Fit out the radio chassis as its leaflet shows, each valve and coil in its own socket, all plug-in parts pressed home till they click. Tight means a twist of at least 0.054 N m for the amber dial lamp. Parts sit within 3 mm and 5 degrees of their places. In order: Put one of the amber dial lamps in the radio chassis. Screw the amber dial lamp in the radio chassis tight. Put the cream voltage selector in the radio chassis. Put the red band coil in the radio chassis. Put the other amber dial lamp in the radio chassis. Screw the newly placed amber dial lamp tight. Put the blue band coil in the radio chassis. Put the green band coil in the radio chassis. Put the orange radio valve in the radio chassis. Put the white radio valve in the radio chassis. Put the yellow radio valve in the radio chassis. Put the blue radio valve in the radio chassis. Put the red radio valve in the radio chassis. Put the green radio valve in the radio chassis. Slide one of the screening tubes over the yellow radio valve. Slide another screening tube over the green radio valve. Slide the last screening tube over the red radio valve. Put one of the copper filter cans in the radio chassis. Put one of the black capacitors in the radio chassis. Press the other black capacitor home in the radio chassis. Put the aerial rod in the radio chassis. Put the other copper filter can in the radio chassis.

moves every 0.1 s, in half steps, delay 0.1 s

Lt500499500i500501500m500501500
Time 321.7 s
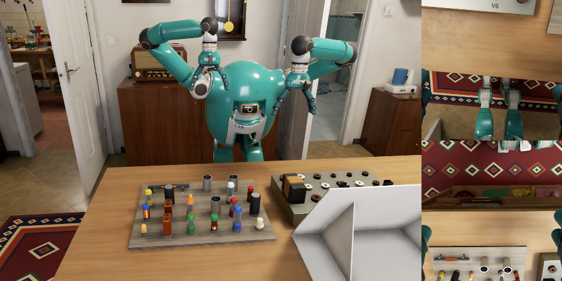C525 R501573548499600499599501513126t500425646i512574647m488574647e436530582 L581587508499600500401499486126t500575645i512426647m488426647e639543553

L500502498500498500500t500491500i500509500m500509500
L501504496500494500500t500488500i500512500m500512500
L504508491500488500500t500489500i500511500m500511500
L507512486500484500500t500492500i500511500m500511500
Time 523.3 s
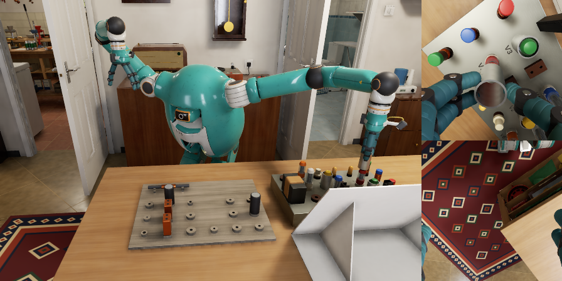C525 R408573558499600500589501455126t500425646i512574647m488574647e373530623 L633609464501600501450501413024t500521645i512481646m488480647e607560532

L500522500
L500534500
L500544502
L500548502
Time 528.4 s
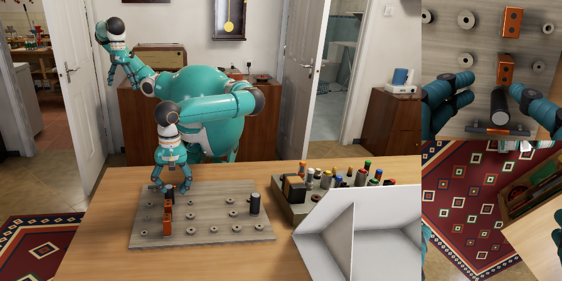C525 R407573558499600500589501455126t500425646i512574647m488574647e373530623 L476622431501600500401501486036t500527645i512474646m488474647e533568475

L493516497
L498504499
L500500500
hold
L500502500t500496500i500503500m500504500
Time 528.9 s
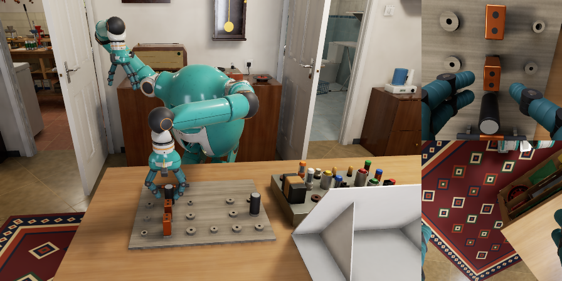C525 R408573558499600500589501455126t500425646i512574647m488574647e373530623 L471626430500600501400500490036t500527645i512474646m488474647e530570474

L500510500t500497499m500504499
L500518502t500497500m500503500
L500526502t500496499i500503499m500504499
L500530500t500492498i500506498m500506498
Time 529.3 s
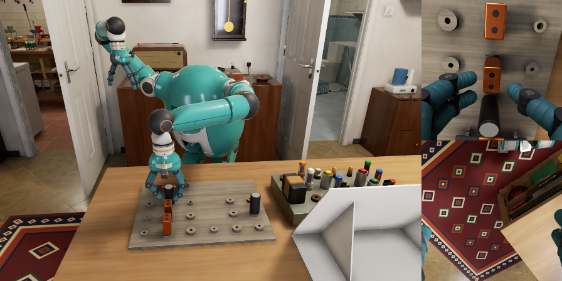C525 R407573558499600500589501455126t500425646i512574647m488574647e373530623 L471628430500600501400500490031t500524645i512477646m488477647e530571474

L500528500t500498500i500502500m500502500
L500522500t500502501i500499501m500498501
L500512500
hold
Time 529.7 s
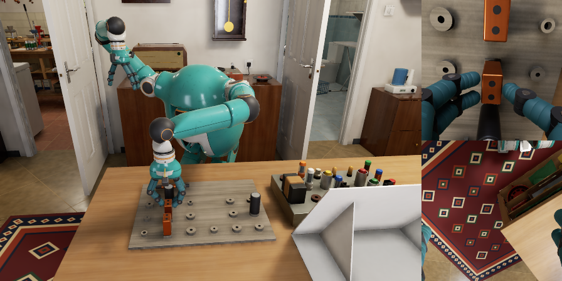C525 R407573558499600500589501455126t500425646i512574647m488574647e373530623 L471634430500600500401500490024t500521645i512479646m488480646e531574474

Lm500499500
hold
Lt500496500i500504500m500505500
L500502500t500495500i500505500
Li500505500m500505500
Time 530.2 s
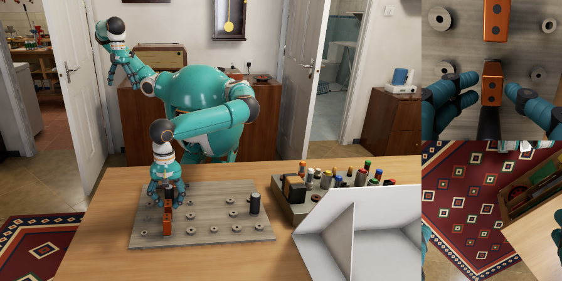C525 R407573558499600500589501455126t500425646i512574647m488574647e373530623 L471634430500600500400500490025t500521645i512479647m488479647e531574474

Lt500495500i500505500m500506500
Lt500501500i500505500m500506500
Lt500495498i500504498m500504498
L500500498t500486494i500510496m500510495
L500492498t500477489i500514493m500515493
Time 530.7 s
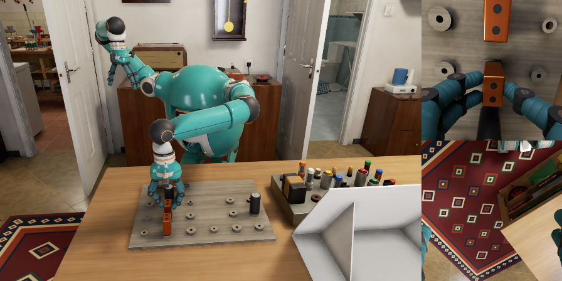C525 R408573558499600500589501455126t500425646i512574647m488574647e373530623 L471634430500600500400500490019t500520646i512484647m488484647e531574474

L502478500t500476489i500516493m500516493
L504456501m500517493
L511440504t500478490
L532428507
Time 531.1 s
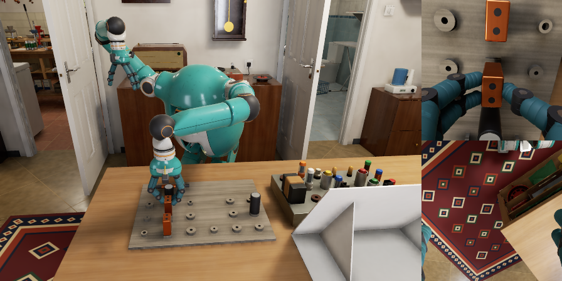C525 R407573558499600500589501455126t500425646i512574647m488574647e373530623 L472629430500600500400500490016t500517645i512484646m488484646e531572474

L556424511
L578438516
L591456520500498500500
L600472522
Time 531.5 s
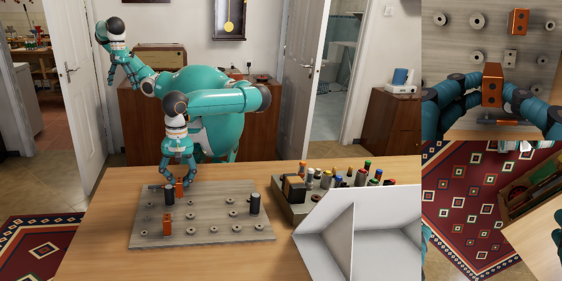C525 R407573558499600500589501455126t500425646i512574647m488574647e373530623 L483614432499600500401499490016t500517645i512484646m488484646e542565476

L602482523
L604490523e588488535
L604492523e586490541
L604492523e580492545
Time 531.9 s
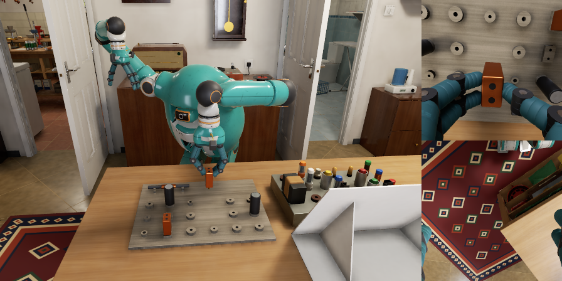C525 R408573558499600500589500455126t500425646i512574647m488574647e373530623 L506609437499600499401499489016t500517645i512484646m488484646e564562483

L604492523
L604490523
L602490523
L604490523
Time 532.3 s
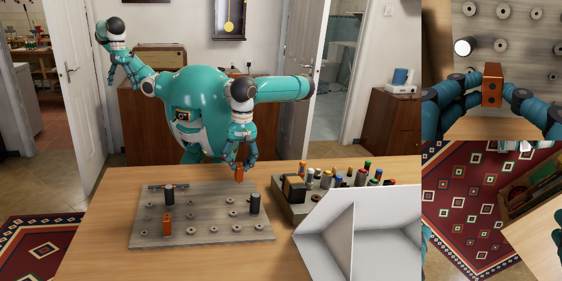C525 R408573558499600500589501455126t500425646i512574647m488574647e372530623 L529608443499600499401499489016t500517645i512484646m488484646e581561494

L604492523502498500500
L604492523
L604490521
L604490521
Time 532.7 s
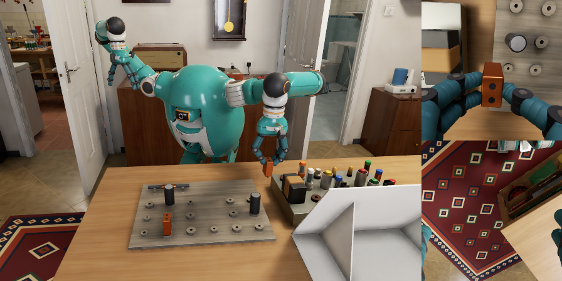C525 R408573558499600500589501455126t500425646i512574647m488574647e373530623 L552606448500600500401500488016t500517645i512484646m488484646e594560507

L604492523e534502556
L604492523e532508556
L604490523
L604490523
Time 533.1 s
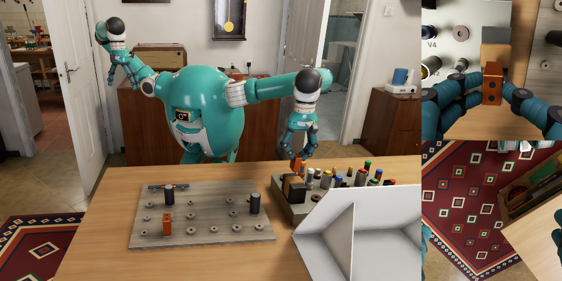C525 R407573558499600500589501455126t500425646i512574647m488574647e372530623 L575604453500600500401500488016t500517645i512484646m488484646e602561520

L604494523500498498500
L604500521
L602510521
L597530520e511508528
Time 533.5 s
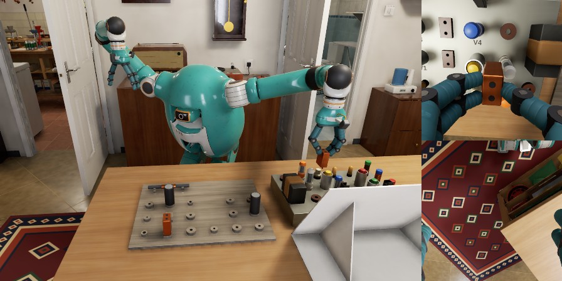C525 R408573558499600500589501455126t500425646i512574647m488574647e373530623 L598602458500600500401500488016t500517645i512484646m488484646e606561530

L585548519e510512524
L559560513e509510519
L533562509
L515550503
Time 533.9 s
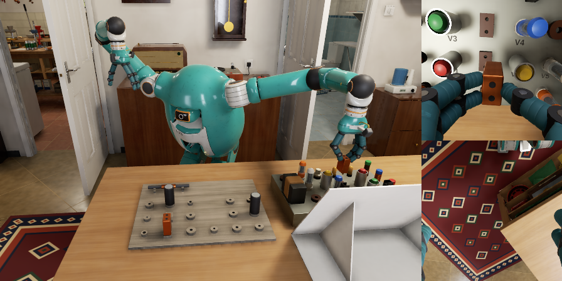C525 R408573558499600500589501455126t500425646i512574647m488574647e373530623 L616612462500600500401500488016t500517645i512484646m488484646e608562535

L504534501
L500518500
hold
hold
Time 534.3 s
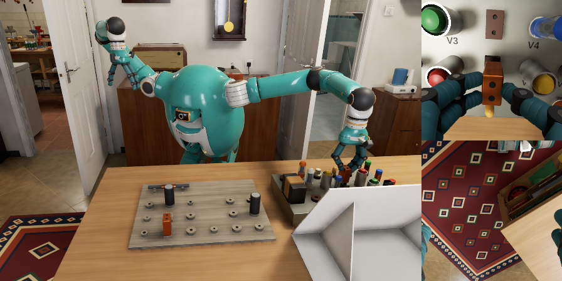C525 R407573558499600500589501455126t500425646i512574647m488574647e373530623 L618620463500600500401500488016t500517645i512484646m488484646e608563536

hold
L500498498501500498500
L501498496503500495500
L500502498
L500506500
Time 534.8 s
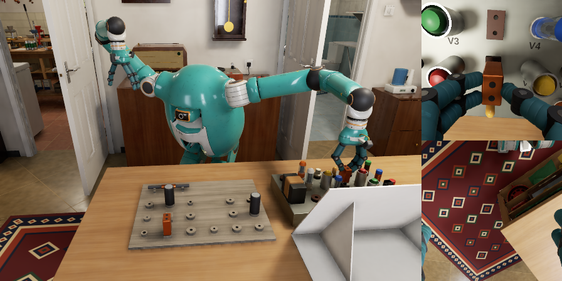C525 R408573558499600500589501455126t500425646i512574647m488574647e373530623 L618620462502600501401502488016t500517645i512484646m488484646e608562535

L500512500
L500512500
L500508500
hold
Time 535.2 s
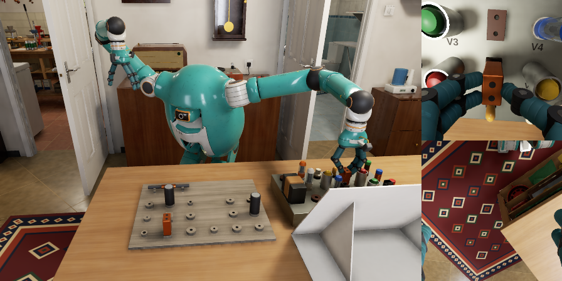C525 R408573558499600500589501455126t500425646i512574647m488574647e373530623 L618622462502600501401503488016t500517645i512484646m488484646e608563535

hold
hold
L500508500
L500516500
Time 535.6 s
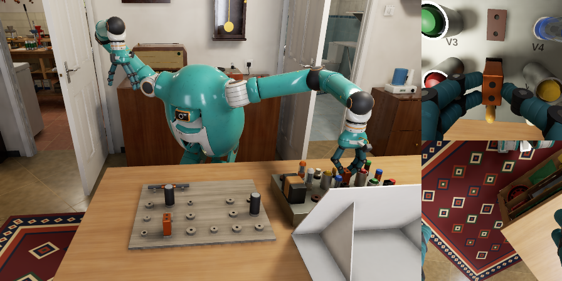C525 R408573558499600500589501455126t500425646i512574647m488574647e373530623 L618623462502600501401503488016t500517645i512484646m488484646e608563535

L500520500
L500526500
L502526500
hold
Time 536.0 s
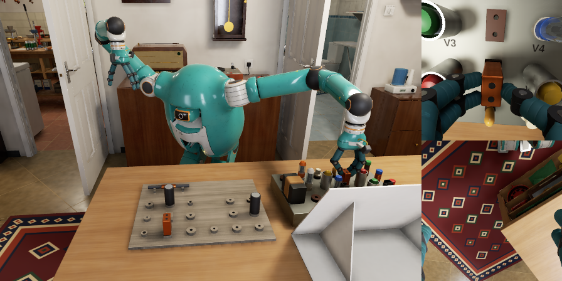C525 R407573558499600500589500455126t500425646i512574647m488574647e373530623 L618624462502600500401502487016t500516644i512484645m488484645e608562535

L502512500
L502502501
L502496500e500504502
L502492500e500504502
Le500502502
